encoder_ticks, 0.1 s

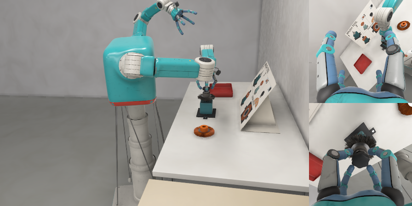R joints 82 14 -67 83 -100 94 91, 418 36 168, -1 1 -100, -99 15 1, 49, tips 0 -31 123, 32 0 123, 0 31 123, -32 0 124. L joints 23 109 26 130 -62 60 -58, 351 262 511, 66 -46 -59, -50 -86 11, 126, tips 0 73 123, 73 0 123, 0 -73 123, -73 0 123. Torso joints 478. Base. Camera 145 -1443 709, -2 92 -38, 100 -1 -8
2977,2211,1289,2991,911,3123,3082,49,0,-31,123,32,0,123,0,31,123,-32,0,124,2313,3289,2344,3525,1339,2726,1387,126,0,73,123,73,0,123,0,-73,123,-73,0,123,478,0,0,2048

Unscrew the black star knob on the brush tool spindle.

2968,2204,1301,2987,901,3136,3380,49,0,-31,123,31,0,123,0,31,123,-31,0,124,2313,3290,2343,3525,1340,2726,1387,126,0,73,123,73,0,123,0,-73,123,-73,0,123,478,0,0,2048
